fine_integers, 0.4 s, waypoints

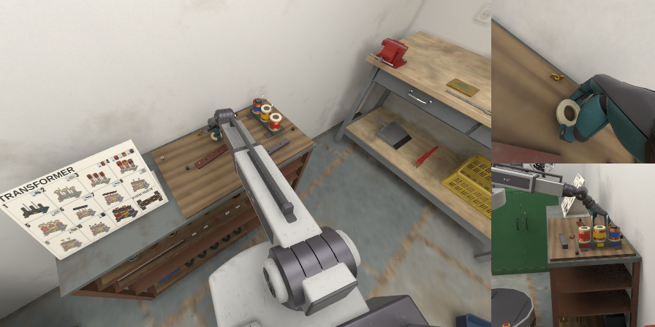R 767 64 39, 0 0 -100, 98 20 0, 53, tips 15 11 122, 21 78 123, 4 79 123, -12 74 119, -27 76 108. Base. Camera 22 149 837, 54 -18 -82, -32 -95 0
76666,6420,3893,19777,24345,-28,5255,1520,1128,12181,2110,7844,12299,391,7922,12302,-1250,7359,11938,-2738,7555,10751,0,0,0

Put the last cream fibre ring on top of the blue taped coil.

72555,6733,4893,19888,24252,-11,5032,1517,1238,12158,2105,7671,12295,396,7879,12278,-1253,7349,11939,-2735,7552,10770,19,19,2
